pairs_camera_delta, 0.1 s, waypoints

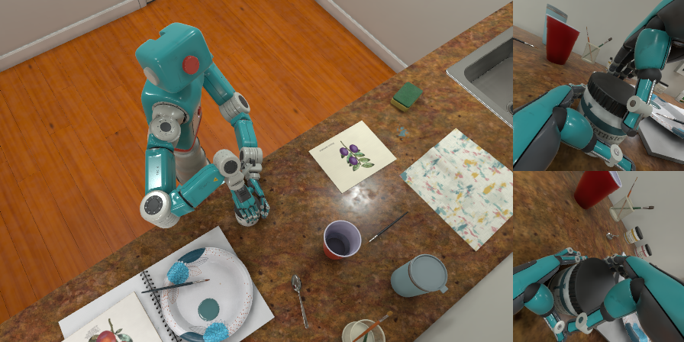R -24 97 1016, 0 44 90, 55 75 -37, 63, tips 10 -14 77, 14 76 78, 3 78 78, -8 78 75, -19 76 62. L -26 110 1046, -53 83 -19, -84 -48 24, 63, tips 10 22 73, 14 -83 75, 3 -84 74, -8 -84 71, -20 -80 58. Camera 1028, 0 -44 -90

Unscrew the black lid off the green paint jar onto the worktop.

R: position x=+0 y=+0 z=+0 rotation rx=+0.2 ry=+0.4 rz=-0.2 thumb thumb_x=+0 thumb_y=+2 thumb_z=+2 index index_x=+0 index_y=+1 index_z=+0 middle middle_x=+0 middle_y=-5 middle_z=+4 ring ring_x=+0 ring_y=-9 ring_z=+5 little little_x=+0 little_y=-7 little_z=+6 | L: position x=-3 y=+8 z=+0 rotation rx=+0.3 ry=-0.4 rz=+0.1 thumb thumb_x=+0 thumb_y=+0 thumb_z=+0 index index_x=+0 index_y=-2 index_z=-2 middle middle_x=+0 middle_y=+0 middle_z=+0 ring ring_x=+0 ring_y=+0 ring_z=+0 little little_x=+0 little_y=+0 little_z=+0
